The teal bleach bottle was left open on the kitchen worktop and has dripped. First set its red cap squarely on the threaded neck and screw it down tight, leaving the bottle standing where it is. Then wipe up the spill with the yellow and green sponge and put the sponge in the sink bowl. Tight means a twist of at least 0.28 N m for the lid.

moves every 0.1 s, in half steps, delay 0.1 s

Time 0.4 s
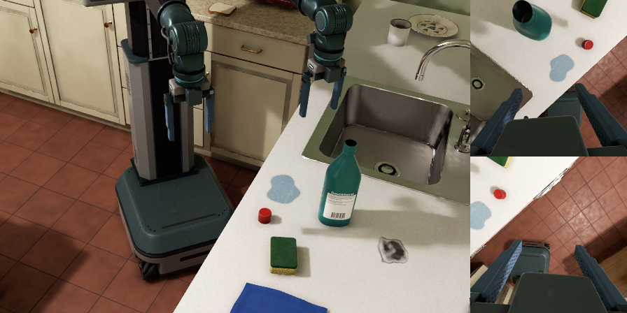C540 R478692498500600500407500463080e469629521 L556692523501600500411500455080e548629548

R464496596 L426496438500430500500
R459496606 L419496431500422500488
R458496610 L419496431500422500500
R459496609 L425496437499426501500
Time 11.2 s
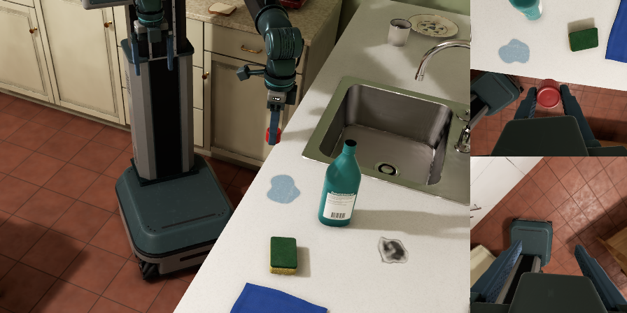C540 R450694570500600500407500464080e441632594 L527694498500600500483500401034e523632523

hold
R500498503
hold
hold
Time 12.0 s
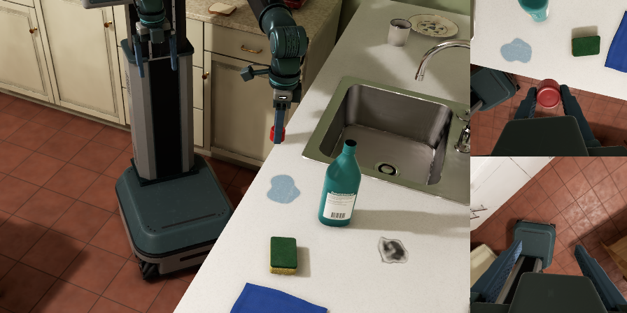C540 R457694565508600500410507457080e442631589 L533694500500600500503500400034e527631525

R589488436493470470500 L572496527500420500500
R594482430490466468500 L578496527500414500500
R594476430487466465500 L579496528500412500500
R594470430486468463500 L579496528500410500500
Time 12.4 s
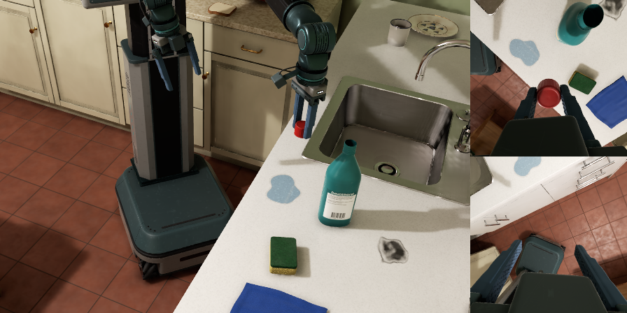C540 R477691550532595498427523435080e448631575 L549694505500600500562500422034e542631530

R592466430483468466500 L581496529501410499500
R592462430480468466500 L579496528500412497500
R590456429479470465500 L574496525499418499500
R587452429476472465500 L567496524500426500500
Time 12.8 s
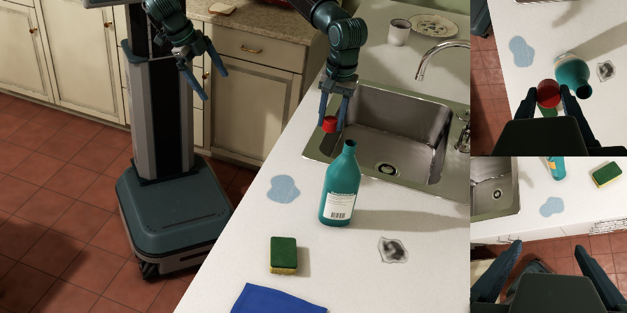C540 R498683534556583497453529417080e454631560 L567694511500600500597500477034e557631535

R583448430474472466500 L547496518500446500500
R580442430473474465500 L527496513501468499500
R576438426470476465500 L511496506501486499500
R570436429469478466500 L503496503500496500500
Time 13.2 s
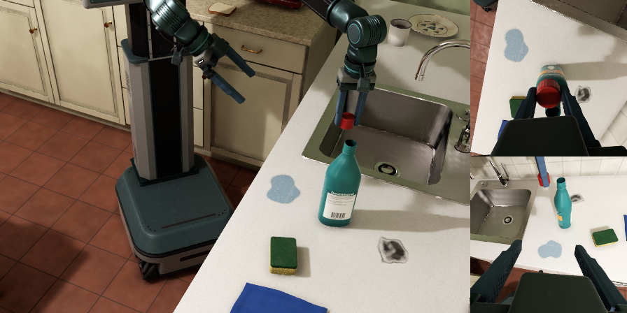C540 R514673520574567495475521406080e458631549 L574694514500600500600500504034e563631537

R565434435470480468500
R555438442470484470500
R539452457477488477500
R523468477487494487500
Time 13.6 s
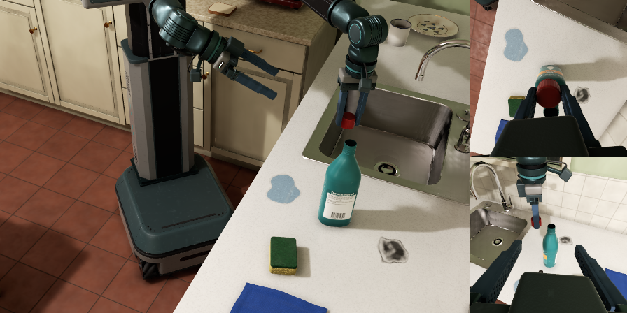C540 R529660505588547494493502400080e464631532 L574694514500600500600500505034e564631537

R508482491493498493500
hold
hold
hold
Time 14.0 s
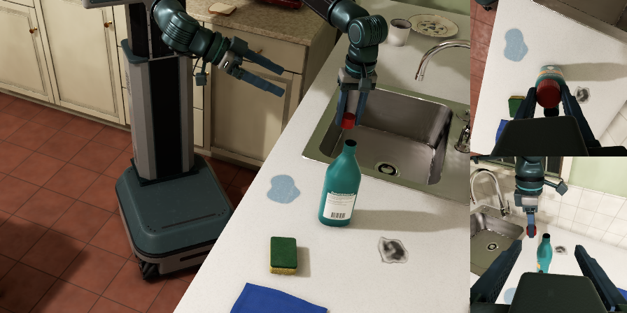C540 R530659504590544494494499400080e464631531 L574694514500600500600500505034e564631537

hold
hold
hold
R499494504
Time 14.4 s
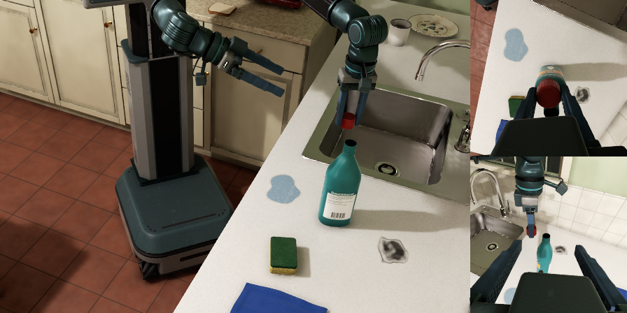C540 R530659504590544494493499400080e464631531 L574694514500600500600500505034e564631537

hold
hold
L500496497
L500496492
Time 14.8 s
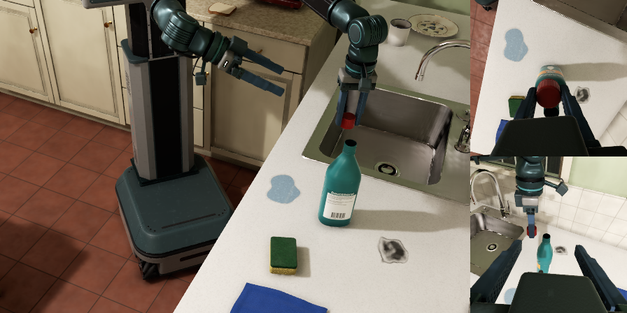C540 R530658504590543494493500400080e464631531 L574694513500600500600500505034e564631537

L499496482
L498496473
L500496469
L501496467
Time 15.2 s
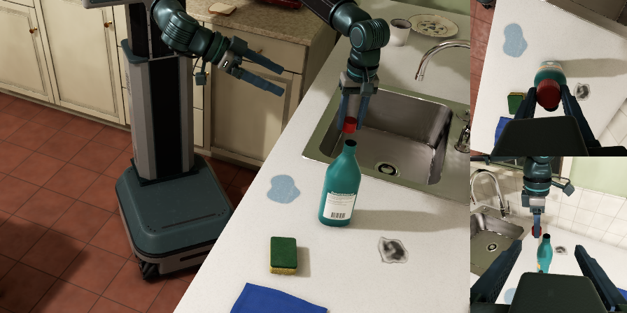C540 R530658504590543494493500400080e464631531 L575694508500600500600500505034e564631533

L500496469
L500496472
L500496480
L500496489
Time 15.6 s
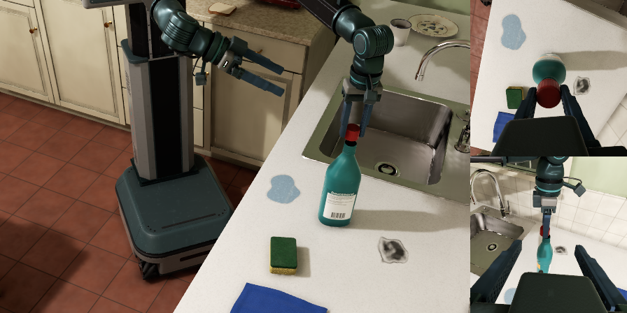C540 R530659504590543494493500400080e464631531 L575694501500600500600500505034e565631526

L499496496
hold
hold
hold
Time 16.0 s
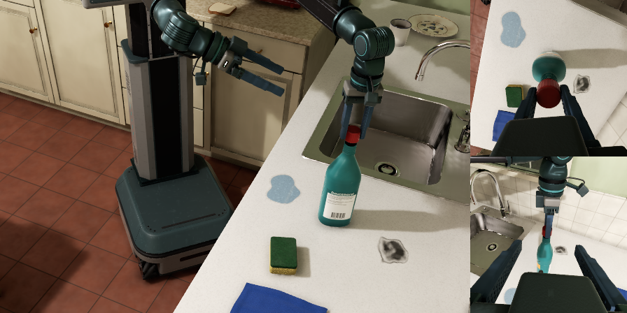C540 R530658504590543494493500400080e464631531 L575694500500600500600500505034e565631524

hold
hold
R497498503
L500500503
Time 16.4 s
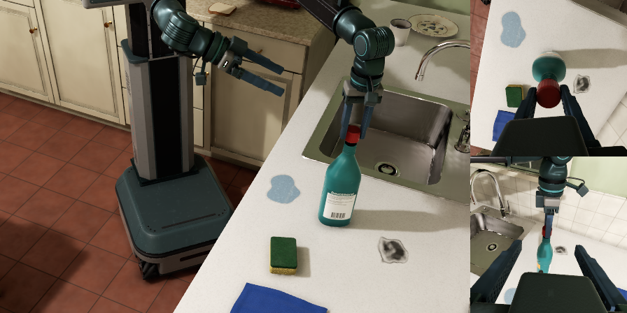C540 R530659504590543494493500400080e464631531 L575694500500600500600500505034e565631524

R500500503
R500502503 L499502501
R500502503 L499504501
R499502501 L499502501
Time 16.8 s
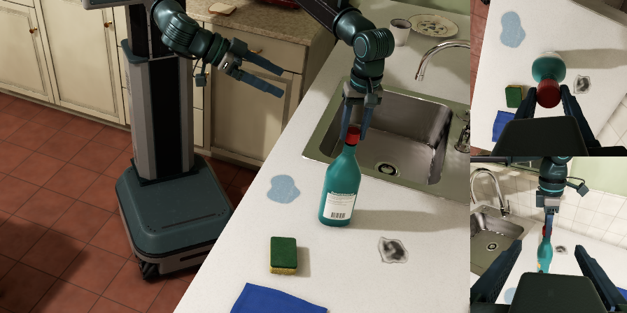C540 R530660504590543494493500400080e464632531 L575695500500600500600500505034e565632524

R499502501 L500502503
R499504501 L500504503
R499504501 L499504501
R499504504 L499504501
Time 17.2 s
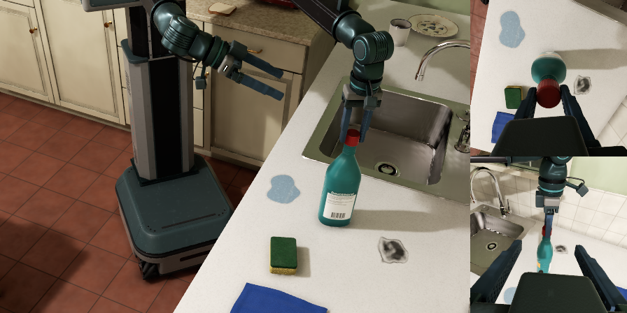C540 R530661504590543494493500400080e464633531 L575697500500600500600500505034e565633524

R499506504 L499506501
R500506503 L500506503
R499506501 L500506503
R499506501 L499506501
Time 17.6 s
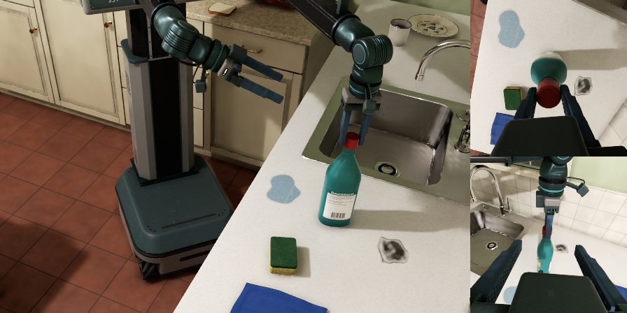C540 R530664504590543494493500400080e464636531 L575699500500600500600500505034e565636524

R499506501 L499506501
R500504503 L497504503
R500504503 L499504504
R499504504 L500504503
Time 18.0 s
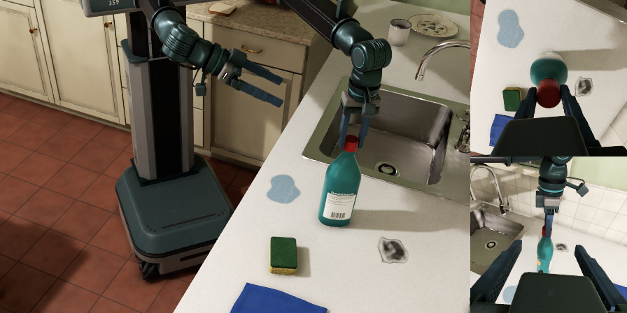C540 R530666504590543494493500400080e464638531 L575701500500600500600500505034e565638524

R497504503 L499504501
R499504501 L499504501
R499502501 L499502501
R500496500e501498499 L500494500e503498497
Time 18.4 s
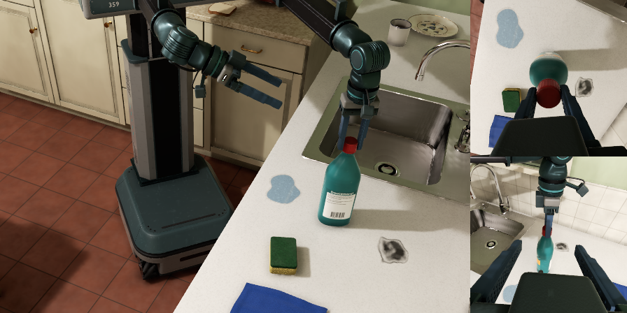C540 R530667504590543494493499400080e464640531 L575702501501600499600499505034e565640524

R501494499
hold
hold
hold
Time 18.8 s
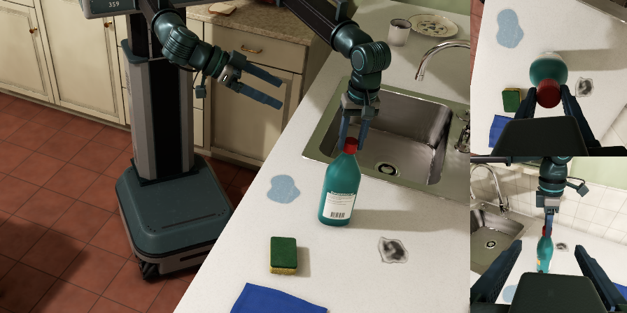C540 R530667504590543494493500400080e464639531 L575702500500600500600500505034e565639524

R500496503 L500496503
R500500503 L500500503
R499502501 L499502501
R500502500 L500502500
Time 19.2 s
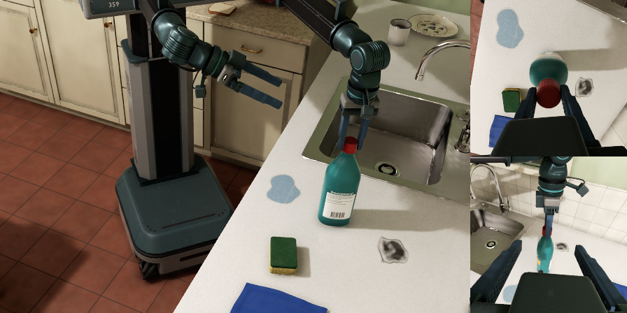C540 R530667505590543494493499400080e464640531 L575702501501600499600499505034e565640524

hold
hold
hold
L500502500501530501500
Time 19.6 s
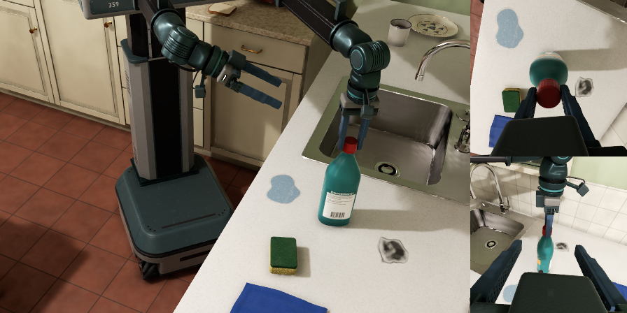C540 R530667504590543494493499400080e464640531 L575702501501600500600500505034e565640524

L500502500501564501500
L500502500500588500500
L500502500500600500500
L500502500501604501500
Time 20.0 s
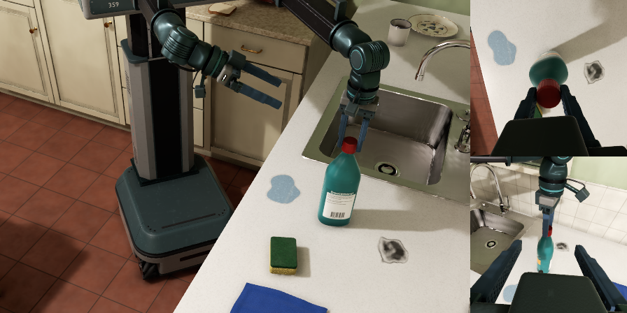C540 R530667504590543494493499400080e464640531 L575703501501600500585499447034e565640524

L500502500501606501500
L500500500499608501500
L500500500499608501500
L501500499501606501500
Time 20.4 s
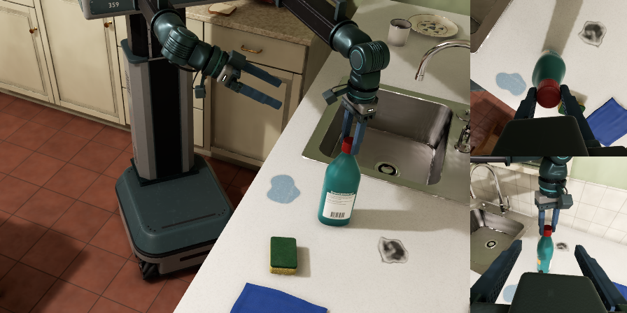C540 R530667504590543494493499400080e464640531 L575703501501600500521500402034e565640524

L501500499501602501500
L500500500499578501500
L500500500499552501500
L501500499501538501500
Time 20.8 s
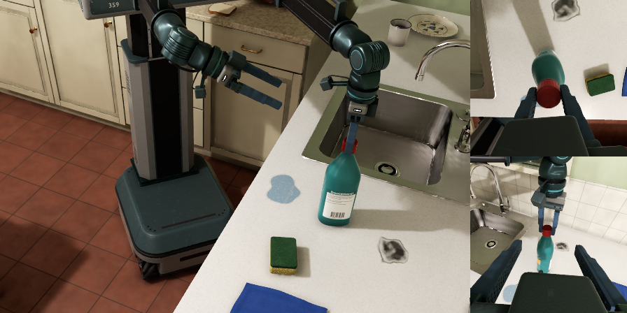C540 R530668504590543494493499400080e464640531 L575703501500600500464500407034e565640524

L501500499500536500500
L500500500500536500500
L501500499500542500500
L501500499500566500500
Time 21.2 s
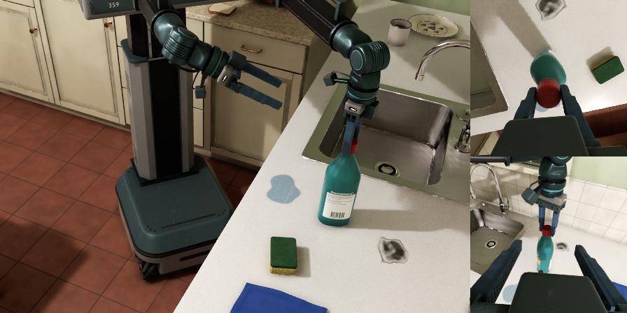C540 R530668504590543494493499400080e464640531 L575703501500600500439500421034e565640524

L501500499499590501500
L501498499499590501500
L500498500500574500500
L500498500500544500500
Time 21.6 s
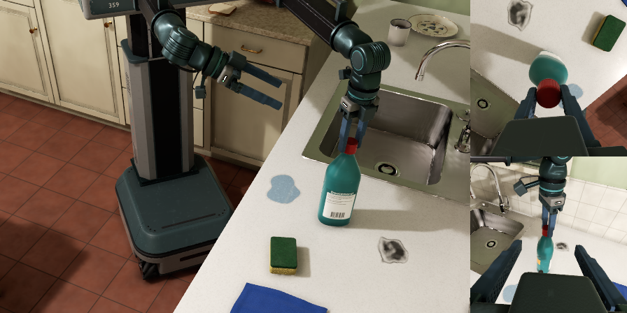C540 R530668504590544494493499400080e464640531 L575703501500600500404500471034e565640524

L500498500499516501500
hold
hold
hold
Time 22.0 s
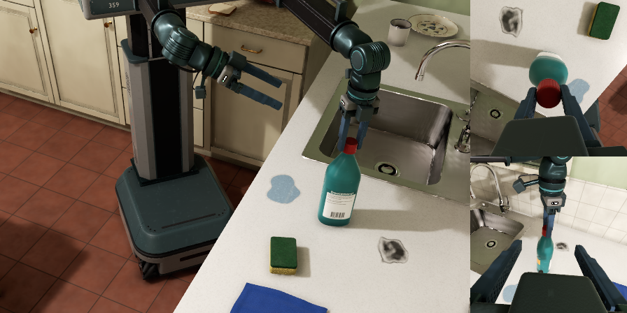C540 R530668504590544494493499400080e464640531 L575703501500600500403500477034e565640524

R499500501 L500500500
R499502501 L500502500
hold
hold
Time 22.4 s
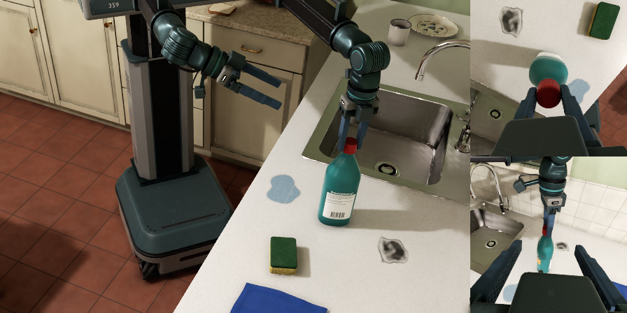C540 R529668504590543494493499400080e464641531 L575703501500600500403500477034e565641524

hold
L500502497500532500500
L500502497500564500500
L500502497499584501500
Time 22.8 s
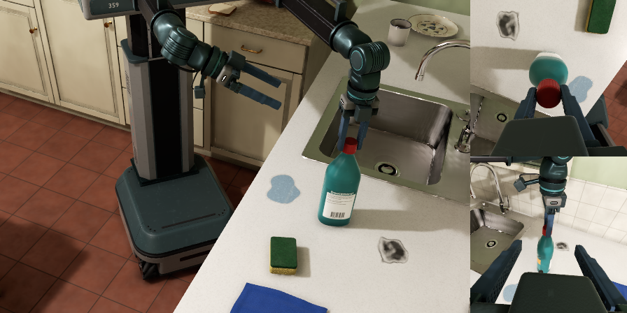C540 R530668505590543494493499400080e464641531 L575703501500600500400500500034e565641524

L501502499499596501500
L501502499499594501500
L500502497499584501500
L499502499500570503500
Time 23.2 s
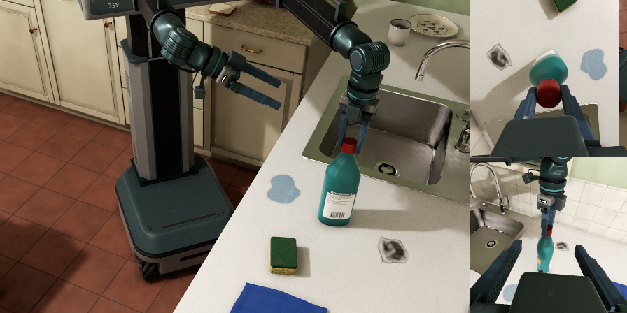C540 R529668504590543494493499400080e464641531 L575703501500600500418500557034e565641524

L499502499500554503500
L499502499499540501500
L499500499499532501500
L499500499501530501500
